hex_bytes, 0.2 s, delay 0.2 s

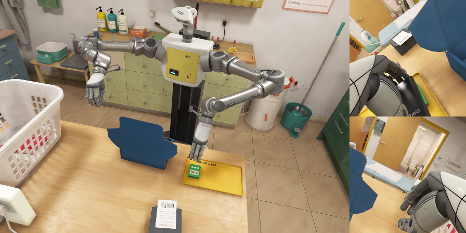R -333 669 912, 9 91 -41, -24 -38 -90, 14, tips 16 36 134, 25 65 135, 6 66 136, -11 66 131. L 155 814 762, -5 100 0, 25 1 97, 97, tips 9 7 134, 25 -106 135, 7 -106 135, -11 -107 132. Base. Camera 927, 4 63 78, 100 -7 0

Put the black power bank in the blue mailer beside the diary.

7FC802804800800800DE3800800800800800800800800800800800800A4F7EA81380080080035A800800800800800800800800800800800800800800800
